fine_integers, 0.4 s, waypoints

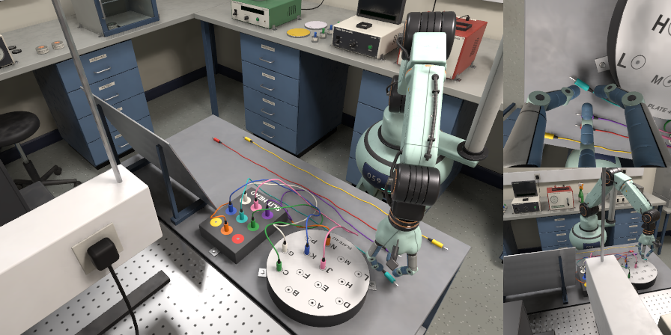R 472 238 43, -1 0 -100, -19 -98 0, 25, tips 0 -21 147, 18 10 147, -17 10 147. Base. Camera 1043 399 766, -53 -57 -63, -70 71 -4
47195,23808,4321,31247,-3047,-151,2483,0,-2062,14654,1764,1034,14669,-1743,1017,14676,0,0,0

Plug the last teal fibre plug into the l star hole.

48153,26299,3650,31226,3365,-167,2488,0,-2094,14725,1803,1039,14706,-1745,976,14674,12,-3,0
